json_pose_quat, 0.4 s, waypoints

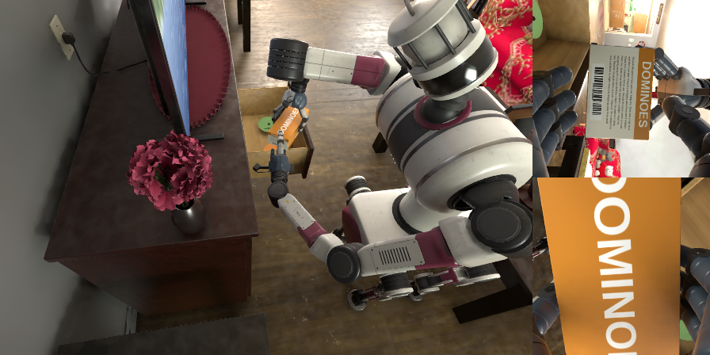R 453 -420 309, 18 23 -96, 81 -59 0, 83, tips 0 -53 145, 23 48 147, 0 47 147, -23 47 147. L 508 -323 304, -18 -98 1, 1 0 100, 80, tips 0 48 145, 23 -51 147, 0 -50 147, -23 -50 147. Camera 711 401 1117, -13 -57 -81, -99 15 5
{"right": {"position": [0.453, -0.420, 0.309], "rotation": [0.065, -0.882, -0.447, -0.133], "gripper": 0.083, "thumb": [0.000, -0.053, 0.145], "index": [0.023, 0.048, 0.147], "middle": [0.000, 0.047, 0.147], "ring": [-0.023, 0.047, 0.147]}, "left": {"position": [0.508, -0.323, 0.304], "rotation": [0.706, 0.703, -0.062, -0.067], "gripper": 0.080, "thumb": [0.000, 0.048, 0.145], "index": [0.023, -0.051, 0.147], "middle": [0.000, -0.050, 0.147], "ring": [-0.023, -0.050, 0.147]}}

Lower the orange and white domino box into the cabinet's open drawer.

{"right": {"position": [0.462, -0.449, 0.302], "rotation": [0.061, -0.887, -0.438, -0.134], "gripper": 0.068, "thumb": [0.000, -0.021, 0.142], "index": [0.023, 0.029, 0.145], "middle": [0.000, 0.029, 0.145], "ring": [-0.023, 0.029, 0.146]}, "left": {"position": [0.491, -0.237, 0.296], "rotation": [0.714, 0.698, -0.036, -0.042], "gripper": 0.090, "thumb": [0.000, 0.055, 0.145], "index": [0.023, -0.053, 0.147], "middle": [0.000, -0.054, 0.147], "ring": [-0.023, -0.054, 0.147]}}
